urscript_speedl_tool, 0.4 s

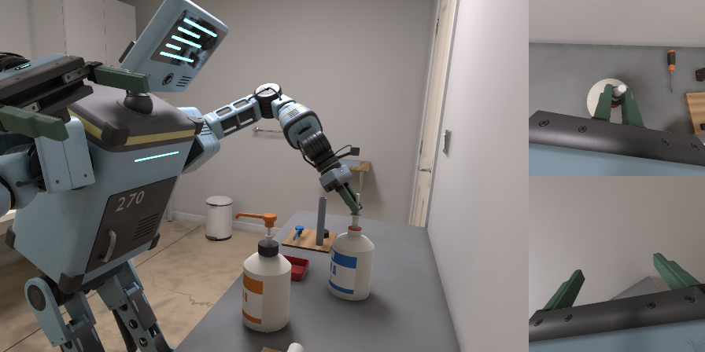R -175 14 401, 92 12 -38, -40 39 -83, 110. L 268 291 986, 55 76 -35, -55 0 -84, 16. Base. Camera 1329, 1 21 98, 100 -4 0

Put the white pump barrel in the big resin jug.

speedl(in_tool([0.000, 0.000, 0.000, 0.00, 0.00, 0.00]), a=5) # right
rq_move(0) # right
speedl(in_tool([-0.053, 0.002, 0.058, 0.00, 0.00, 0.00]), a=5) # left
rq_move(231) # left
set_base([0.000, 0.000, 0.000])
